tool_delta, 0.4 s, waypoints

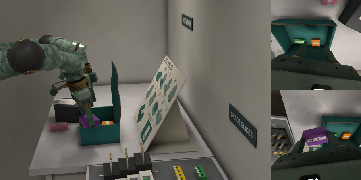R -186 492 1385, 19 98 9, -39 0 92, 73. L -191 490 1585, 22 98 0, 6 -1 100, 56. Base. Camera 610, -1 27 96, 100 3 0

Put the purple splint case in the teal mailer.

R463586527505500525494 L564501487514501564500 B500500500
